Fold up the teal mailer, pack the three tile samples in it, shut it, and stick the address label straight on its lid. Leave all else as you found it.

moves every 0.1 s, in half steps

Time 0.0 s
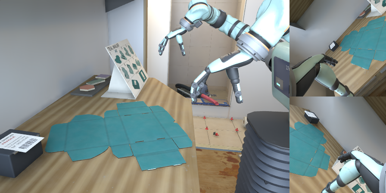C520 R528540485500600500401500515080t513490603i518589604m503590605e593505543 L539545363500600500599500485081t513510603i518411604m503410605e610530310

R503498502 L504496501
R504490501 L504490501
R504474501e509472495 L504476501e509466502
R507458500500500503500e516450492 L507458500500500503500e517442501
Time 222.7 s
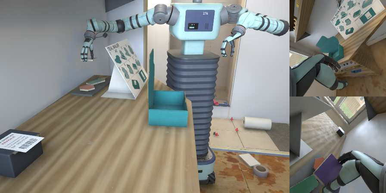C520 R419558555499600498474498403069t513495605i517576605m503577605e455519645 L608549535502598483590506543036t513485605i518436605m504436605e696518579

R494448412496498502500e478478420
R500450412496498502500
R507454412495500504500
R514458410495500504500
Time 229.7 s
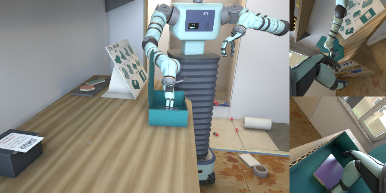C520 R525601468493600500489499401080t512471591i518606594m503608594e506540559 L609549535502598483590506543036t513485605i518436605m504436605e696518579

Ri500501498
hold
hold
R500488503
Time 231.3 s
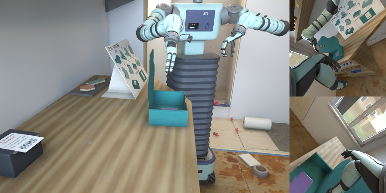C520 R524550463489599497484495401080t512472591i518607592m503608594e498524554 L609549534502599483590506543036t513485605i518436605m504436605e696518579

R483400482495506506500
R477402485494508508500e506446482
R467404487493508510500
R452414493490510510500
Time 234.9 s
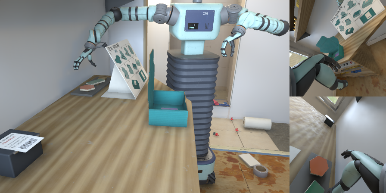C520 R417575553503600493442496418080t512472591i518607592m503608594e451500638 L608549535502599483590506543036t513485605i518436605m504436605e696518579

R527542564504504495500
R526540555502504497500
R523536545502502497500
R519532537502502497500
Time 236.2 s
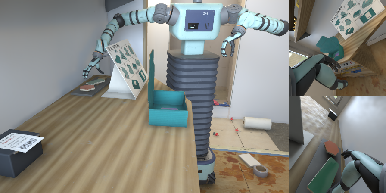C520 R423590568505600494440498420080t512472591i518607592m503608594e455512651 L608549534502598483590506543036t513485605i518436605m504436605e696518579

R503526502
R503524502497502500500
R503524502
R502514501
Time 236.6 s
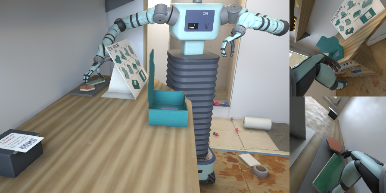C520 R424596568504600492440496420080t512472591i518607592m503608594e456519651 L608549535502598483590506543036t513485605i518436605m504436605e696518579

R502506501
R502498501
hold
hold
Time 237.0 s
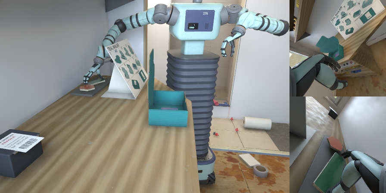C520 R424598568504600492440496420080t512472591i518607592m503608594e457520651 L608549535502598483590506543036t513485605i518436605m504436605e696518579

hold
Rt500501502i500497502m500496502
Rt500507505i500492506m500491506
Rt500511508i500488509m500487509
Ri500489507
Rt500502503i500499501m501500500
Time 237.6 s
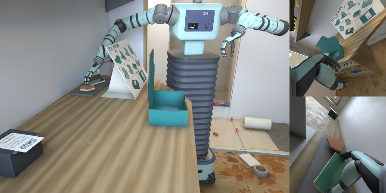C520 R424598567504600492440496420080t512477597i518600599m503600601e457520651 L608549535502598483590506543036t513485605i518436605m504436605e696518579

Rt500504501i500494502m500498499
Rt501515505i499487504m500493500
Rt501519506i499483505m500491501
Rt501522508i499483505m500491502
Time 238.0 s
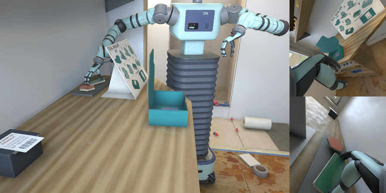C520 R423598567504600492440496420080t513479597i518598599m503598599e457520651 L608549534502598483590506543036t513485605i518436605m504436605e696518579

Rt501523508i500479506m500488504
Rt501526508
Rm500488503
Rt500526507
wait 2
R503492502
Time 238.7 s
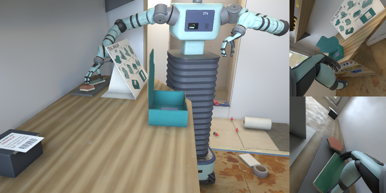C520 R424598567504600492440496420080t513480598i518598599m503598601e457520651 L608549535502598483590506543036t513485605i518436605m504436605e696518579

R503484502
R502476501
R502472501
R503468500
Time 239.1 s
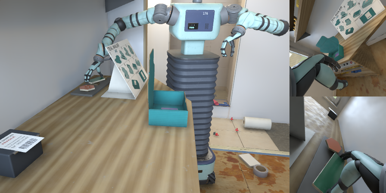C520 R424594568504600492440496420080t513480598i518598599m503598601e456517652 L608549534502598483590506543036t513485605i518436605m504436605e696518579

R502470501
R502480501
hold
hold
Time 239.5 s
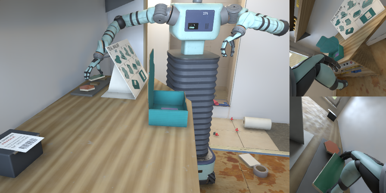C520 R424591567504600492440496420080t513480598i518598599m503598601e456514652 L608549535502598483590506543036t513485605i518436605m504436605e696518579

R495474486
R486452469497500498500
R481446453495500496500t499524507i499478506m501487503
R478446437495500496500
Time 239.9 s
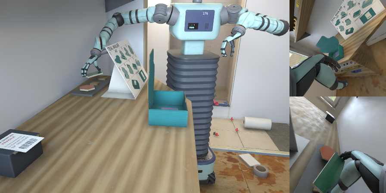C520 R421583561506599490439496421080t513480598i518597599m503598601e453508647 L608549535502598483590506543036t513485605i518436605m504436605e696518579

R476446426494502495500
R477446419494502495500
R478446417494500495500
R482446415494500495500
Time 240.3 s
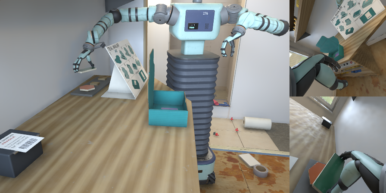C520 R416572543510599486439495421080t512480598i518597599m504598601e450503631 L608549534502598483590506543036t513485605i518436605m504436605e696518579

R487446415494502498500
R492448415493502500500
R500448414t500524506i500492504m501478506
R511450413494500501500t500517505i500504502m501481506
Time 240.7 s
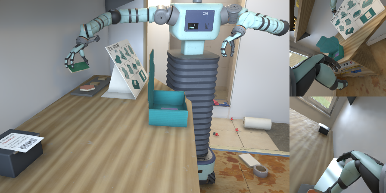C520 R414562523512598483438494422080t512485600i518579606m502602600e450504616 L608549534502598483590506543036t513485605i518436605m504436605e696518579

R523450414t500511503i500508499m502481506
R533452417496500505500t498507502i499510497m502482505
R547454423497500508500t498505501m502484504
R559456427497500508500t497503500m501484504
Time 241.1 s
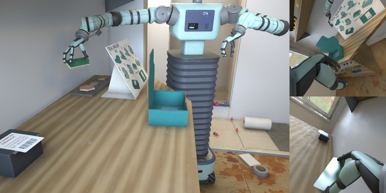C520 R420552504510598480438490422080t513485601i518586605m503602602e453507602 L608549534502598483590506543036t513485605i518436605m504436605e696518579

R568458434498500509500t498502500m501485504
R576460440498498509500t498501500i500502499m501486504
R580462445498498509500t499501500i501500500
R585464452500498510500m501488503
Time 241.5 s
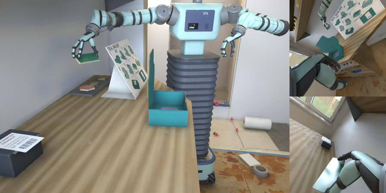C520 R436544490504598480439486422080t513482599i518586605m503600603e456508592 L608549534502598483590506543036t513485605i518436605m504436605e696518579

R589464457500496510500m501489503
R590464461500496507500t499503501i500502499
R591464464500496507500m500490502
R591462467500496507500t499503501
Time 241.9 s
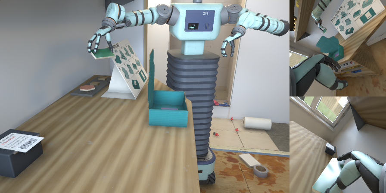C520 R456537481497598480443482420080t513481599i518585605m503599603e461509582 L608549534502598483590506543036t513485605i518436605m504436605e696518579

R593462471499494504500i500503499
R595460472499494504500m501491502
R594460474499494504500
R594460476499494502500
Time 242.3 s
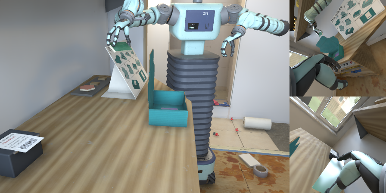C520 R473530475495598480446480418080t513480599i518586605m503599603e469510572 L608549534502598483590506543036t513485605i518436605m504436605e696518579

R594460479499492502500
R593462481499490502500
R595468482498490499500
R599474483500490497500
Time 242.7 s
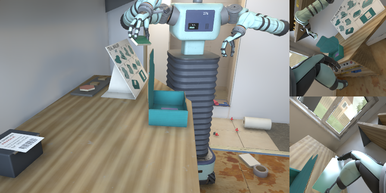C520 R497522469495598478452479415080t514480599i518587605m503599603e478509562 L608549534502598483590506543036t513485605i518436605m504436605e696518579

R598490487501490496500
R594510489502488494500i500502499
R580538494505488494500
R564566499506492495500
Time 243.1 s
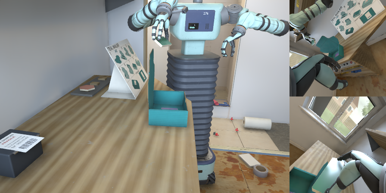C520 R517525466500598481459483411080t514480599i518586605m503599603e488511555 L609549534502599483590506543036t513485605i518436605m504436605e696518579

R544584501506494495500
R529590505508494496500
R520596507508496496500
R512596507508498496500
